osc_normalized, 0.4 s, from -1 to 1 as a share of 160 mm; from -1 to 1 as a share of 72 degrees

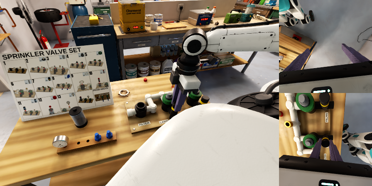R 235 -435 101, 0 0 -100, -71 70 0, 29. L 346 440 338, 0 0 -100, 0 100 0, 128. Base. Head -50 42. Camera 124 -64 488, 48 -57 -67, -77 -64 0

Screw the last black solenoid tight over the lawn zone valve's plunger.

[0.003, -0.004, -0.001, -0.001, 0.000, -0.709, 1.00, 0.000, 0.000, 0.000, 0.000, 0.000, 0.000, -1.00, 0.000, 0.000, 0.000, 0.000, 0.000]
